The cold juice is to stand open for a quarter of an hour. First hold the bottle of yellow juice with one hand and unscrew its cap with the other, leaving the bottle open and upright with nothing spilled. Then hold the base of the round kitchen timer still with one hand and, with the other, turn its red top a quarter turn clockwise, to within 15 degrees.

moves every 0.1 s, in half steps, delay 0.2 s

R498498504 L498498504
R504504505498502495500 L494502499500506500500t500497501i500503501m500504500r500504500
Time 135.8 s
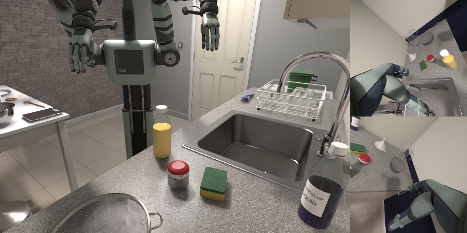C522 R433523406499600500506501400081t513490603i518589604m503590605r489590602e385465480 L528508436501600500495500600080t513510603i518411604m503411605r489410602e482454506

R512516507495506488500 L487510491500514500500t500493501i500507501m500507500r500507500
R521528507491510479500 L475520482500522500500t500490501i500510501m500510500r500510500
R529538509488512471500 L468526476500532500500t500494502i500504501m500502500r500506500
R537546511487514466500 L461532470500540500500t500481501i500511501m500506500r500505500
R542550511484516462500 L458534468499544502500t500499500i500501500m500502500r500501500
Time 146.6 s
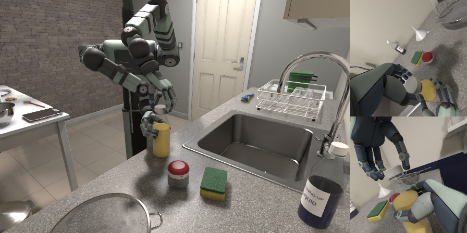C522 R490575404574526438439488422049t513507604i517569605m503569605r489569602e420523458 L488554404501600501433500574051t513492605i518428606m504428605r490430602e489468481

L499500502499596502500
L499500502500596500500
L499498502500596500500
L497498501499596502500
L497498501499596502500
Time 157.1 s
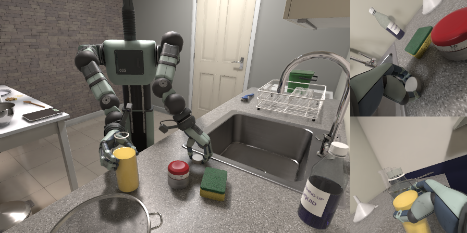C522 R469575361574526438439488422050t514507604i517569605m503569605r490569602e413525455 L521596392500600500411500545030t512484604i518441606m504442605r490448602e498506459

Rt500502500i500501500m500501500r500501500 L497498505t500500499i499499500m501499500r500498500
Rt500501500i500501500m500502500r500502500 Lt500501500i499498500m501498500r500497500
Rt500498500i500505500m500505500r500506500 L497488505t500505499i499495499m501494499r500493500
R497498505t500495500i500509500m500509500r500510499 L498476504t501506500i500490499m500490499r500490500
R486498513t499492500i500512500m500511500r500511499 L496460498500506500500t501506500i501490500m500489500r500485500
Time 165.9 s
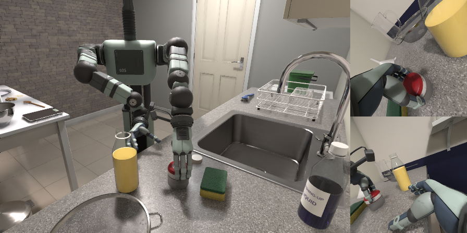C522 R478588400565531431429493430081t513489603i518588605m503590606r490590602e410535455 L503586365500600500495500600062t513498604i517422606m504423605r490425602e502511458

Lt499500500i500504500m500501500r500505500
Lt500493500i500503500m500502500r500501500
Lt501476498i500511500m500506500
Lt503461492i500519499m500511499
Lt504458489i499523498m500513498
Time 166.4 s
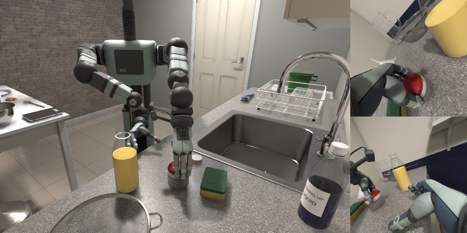C522 R478588400565531431429493430081t513489603i518588605m503590606r490590602e410535455 L503586365500600500495500600056t512494605i518425605m503425605r490430602e502511458

Lt504459488i499525497m500516497
Li499526496r500502500
hold
hold
Lr500506500
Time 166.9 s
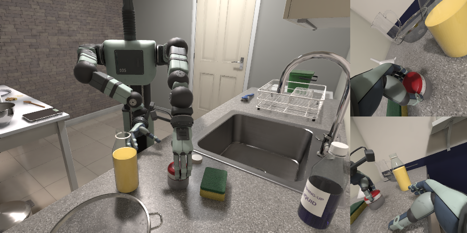C522 R478588400565531431429493430081t513489603i518588605m503590606r490590602e410535455 L503586365500600500495500600054t513492605i517425605m503425605r490430602e502511458

hold
hold
Lt502459488i500526497r500503500
hold
hold
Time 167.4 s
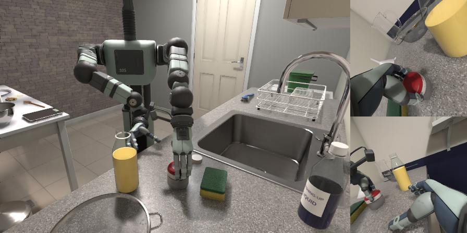C522 R478588400565531431429493430081t513489603i518588605m503590606r490590602e410535455 L503586365500600500495500600054t514492605i517425605m503426605r489432602e502511458

hold
hold
L492490516
L483482527t501459487r501502500
L473482542
L463490557
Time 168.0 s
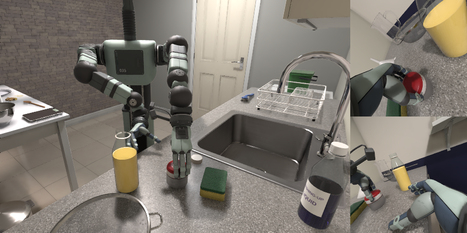C522 R478588400565531431429493430081t513489603i518588605m503590606r490590602e410535455 L502585367500600501495499600054t514492605i518425605m503426605r489432602e502509459

L458494561m501515498r500505499
L459496560
L464498555
L469502545r501503500
L480508530
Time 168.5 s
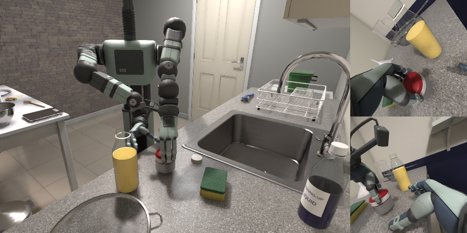C522 R477588400565531431429493430081t513489603i518588605m503590606r490590602e410535455 L491584383500600500495500600054t513492605i518425605m503426605r489432602e500491464

L488512518
L494506511t501460488r500505499
L497500505
hold
hold
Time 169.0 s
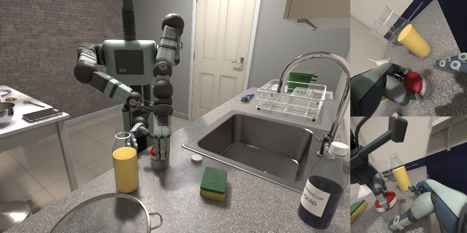C522 R478588400565531431429493430081t513489603i518588605m503590606r490590602e410535455 L488586388500600500495500600054t512492605i518425605m503425605r489432602e498490465

hold
hold
L498500499
Lt503459487m501516497r501504500
hold
hold
